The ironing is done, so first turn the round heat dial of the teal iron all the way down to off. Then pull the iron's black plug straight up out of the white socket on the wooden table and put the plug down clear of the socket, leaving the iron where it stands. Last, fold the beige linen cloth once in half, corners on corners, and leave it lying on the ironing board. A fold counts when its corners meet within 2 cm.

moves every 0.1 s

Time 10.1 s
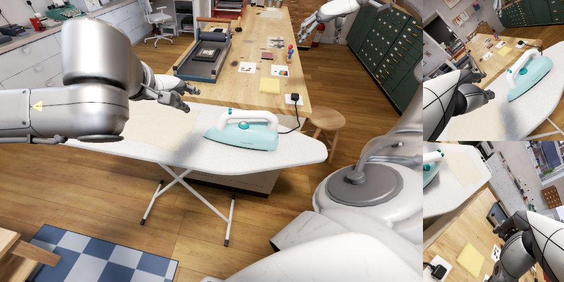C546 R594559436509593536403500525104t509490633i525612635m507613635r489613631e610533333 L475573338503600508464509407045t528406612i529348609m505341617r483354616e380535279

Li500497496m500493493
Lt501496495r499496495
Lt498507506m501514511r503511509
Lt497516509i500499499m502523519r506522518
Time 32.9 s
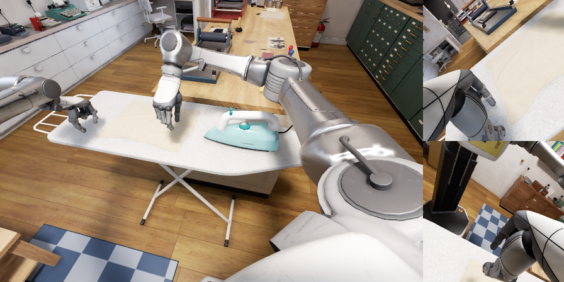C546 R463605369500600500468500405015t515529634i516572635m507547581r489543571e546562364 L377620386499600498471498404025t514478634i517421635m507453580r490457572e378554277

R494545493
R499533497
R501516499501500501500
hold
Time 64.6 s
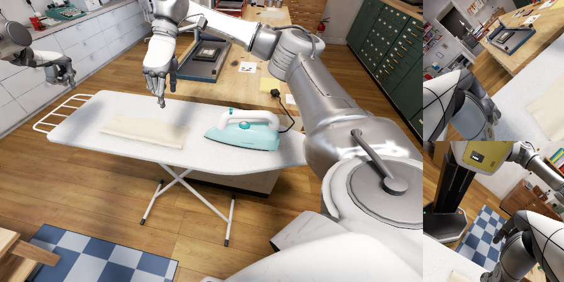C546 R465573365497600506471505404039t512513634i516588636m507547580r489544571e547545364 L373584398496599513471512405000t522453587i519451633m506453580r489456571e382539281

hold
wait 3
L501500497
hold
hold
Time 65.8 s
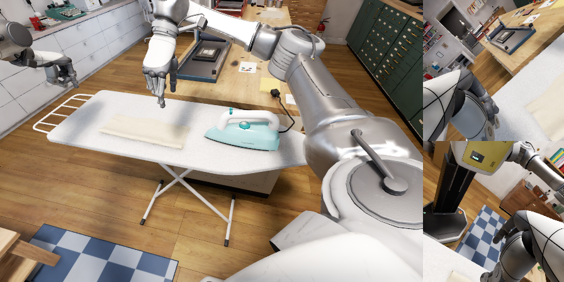C546 R465573365497600506471505404039t512513634i516588636m507547580r489544571e547545364 L373585398496599513471511405000t520454607i516430639m506453580r489456571e382539281

Lt489552527i500458496
Lt493540506
hold
hold
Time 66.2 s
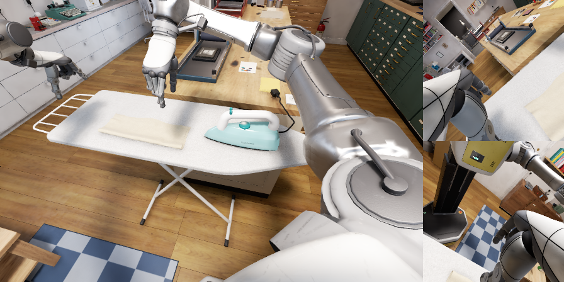C546 R465573365497600506471505404039t512513634i516588636m507547580r489544571e547545364 L373585398496599513471511405069t509506634i516390635m506453580r489456571e382539281

hold
L509508498499500499500t501494501i500504501e508501506
L518517500498499499500t501490501i500507501e509506507
L525522501497498499500t502488501i500509501e510510508
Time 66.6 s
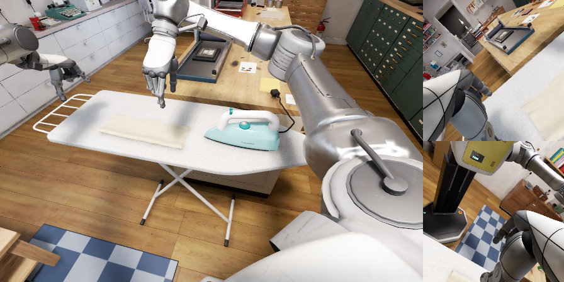C546 R465573365497600506471505404039t512513634i516588636m507547580r489544571e547546365 L376588398496599512471510405064t510504634i516395636m506453580r489456571e383539281

L527524501497498499500t502490500i500506499e510513508
L527523501498498499500t502490500e510510509
L526523501498498499500t502490500i500501498
L526523501497499499500t501496500i500503499
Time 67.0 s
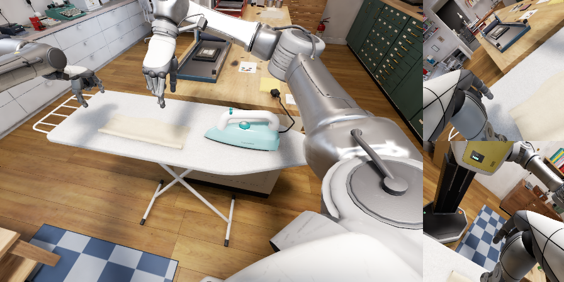C546 R465573365497600506471505404039t512513634i516588636m507547580r489544571e547545364 L387598399498600508474507404047t512490634i516402636m506453580r489456571e385542283

L526524501497499499500t501497500i500507500
L525524501497498499500t500501500i500503500
L526525501497498499500t501484499i501514500m500500499r500500499
L525524501498498499500t500501500i500501500m500501500r501500500
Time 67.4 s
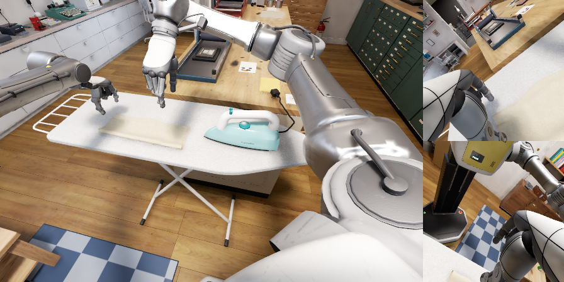C546 R465573365497600506471505404039t512513634i516588636m507547580r489544571e547545364 L397609401499600503477503403038t513486634i516410636m506453580r489456571e390547287

L525525501498498499500t500501500i500501500m500500501r500500501
L520527500498499500500i499498500m500500501r500500501
L515529499
L508527498500499500500
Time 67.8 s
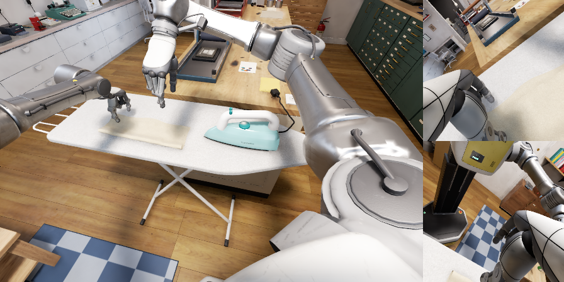C546 R465573365497600506471505404039t512513634i516588636m507547580r489544571e547545364 L406620402499600500478500402038t513486634i516411636m506453581r489456572e396553290

L504522498e513515507
L500516497500500500500
L500509497
L500505497
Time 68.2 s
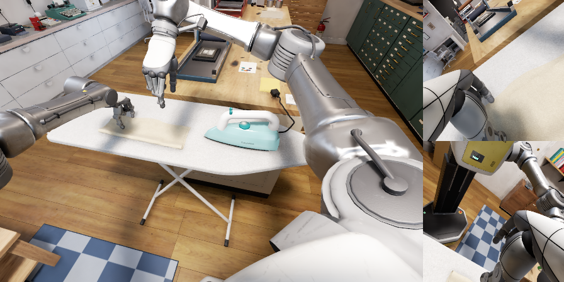C546 R465573365497600506471505404039t512513634i516588636m507547580r489544571e547545364 L407628402500600499478499402038t513486634i516412636m506453581r489456572e398558291

L500503498
L500502497
L500502497
Li501499500
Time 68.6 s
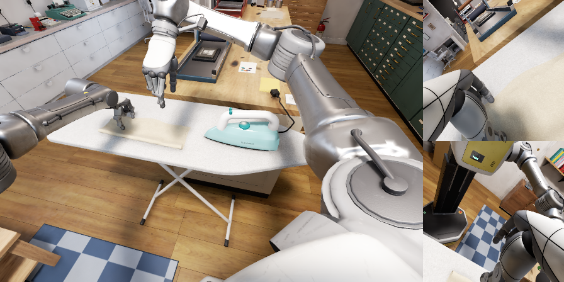C546 R465573365497600506471505404039t512513634i516588636m507547580r489544571e547546365 L406629402500600500478500402038t512486634i516412636m506453581r489456572e399559292

hold
hold
L501502496
hold
Li500499500
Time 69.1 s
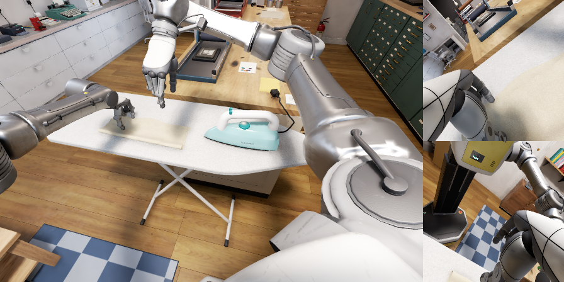C546 R465573365497600506471505404039t512513634i516588636m507547580r489544571e547546365 L406629403500600500479500402038t512487634i516412636m506453581r489456572e399559292

Lt500502500i500496500
L500502495t499505500i500493500
L500502494t499506500
L500502494i500493499
L500502494t499505499i500493499
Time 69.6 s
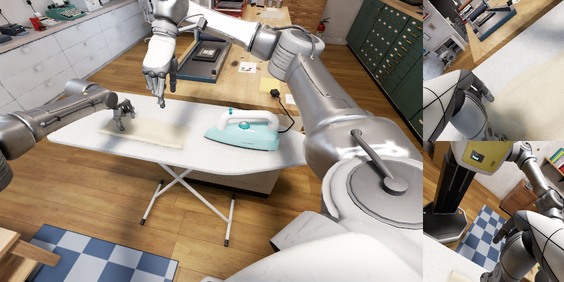C546 R465573365497600506471505404039t512513634i516588636m507547580r489544571e547546365 L406629402500600500479500402043t512490634i516409635m506453581r489456572e398558291

hold
hold
hold
Li501499501
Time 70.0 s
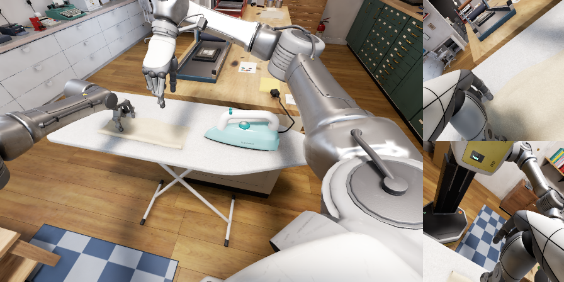C546 R465573365497600506471505404039t512513634i516588636m507547580r489544571e547546365 L406629401500600500478500402048t512493633i516405635m506453581r489456572e397558291

Lt500501501
L500500497t500500501i501500501
L501497497t500498501i500502501
L501492497t501486500i501513500m500500498r500500498
L501486497t502471496i502529496m500500496r500500497
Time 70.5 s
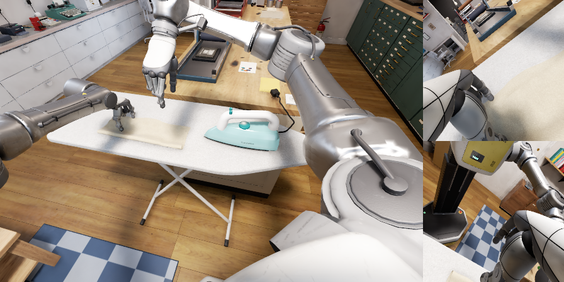C546 R465573365497600506471505404039t512513634i516588636m507547580r489544571e547546364 L406629401500600500478500402046t512492634i516406636m506453581r489456572e397557290

L498479497t504456489i504543489r500500497
L495472497t498512500i499487500m500500502r500500501
L489465497501500500500m500500502
L482461496502501500500m500500502r500500502e494481499
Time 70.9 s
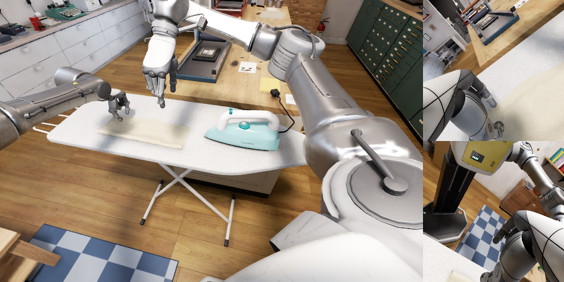C546 R465573365497600506471505404039t512513634i516588636m507547580r489544571e547545364 L404618401500600500478500402029t514480634i517416635m507453579r489456570e394552289

Re497504501 L474459495503502501500m500500501
L468461494504502501500
L465464492504502501500
L463463492504503501500
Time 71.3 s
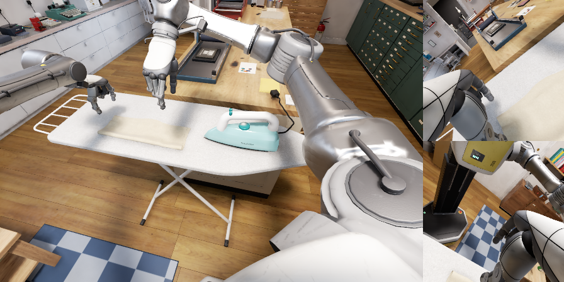C546 R465574365497600506471505404039t512513634i516588636m507547580r489544571e547547364 L394606400498600504476504403045t512491634i516407635m507453580r489456571e387545285

L464464492504503501500
L465466492505503502500
L469470493504502502500
L474475493503502501500
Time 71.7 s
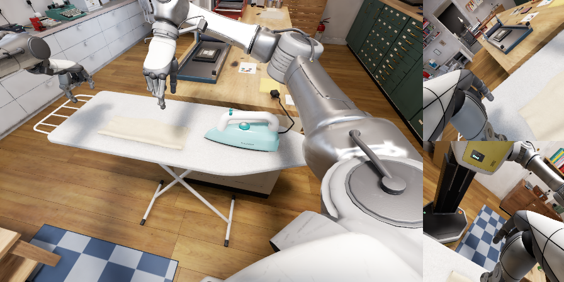C546 R465574365497600506471505404039t512513634i516588636m507547580r489544571e547547365 L378590398496599511472510405045t512491634i516407635m507453580r489456571e383541281

L484483495502501500500
L493491496
L499497497
hold
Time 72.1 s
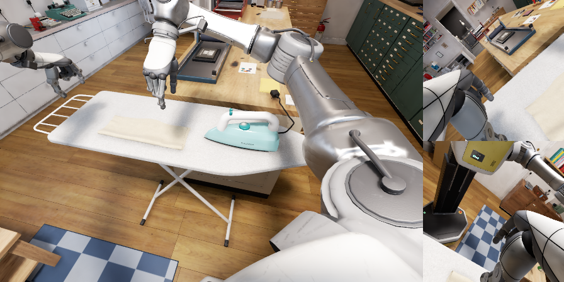C546 R465574365497600506471505404039t512513634i516588636m507547580r489544571e547547365 L373586398497599513471512405045t512491634i516407635m507453580r489456571e382540281

hold
hold
hold
hold
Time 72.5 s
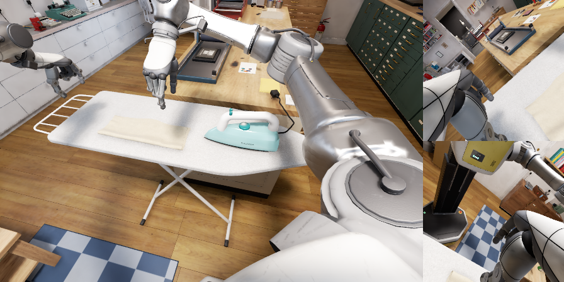C546 R465574365497600506471505404039t512513634i516588636m507547580r489544571e547547364 L373586398496599513471511405045t512491634i516407635m507453580r489456571e382540281

hold
hold
hold
hold
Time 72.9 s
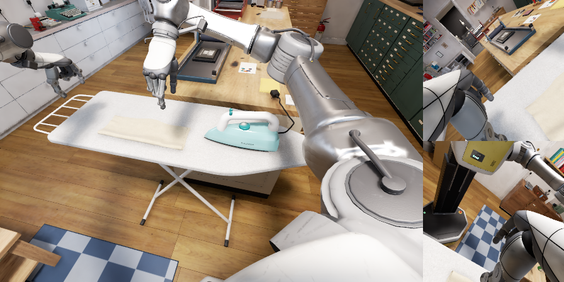C546 R465574365497600506471505404039t512513634i516588636m507547580r489544571e547547364 L373586398496599513471511405045t512491634i516407635m507453580r489456571e382540281

done
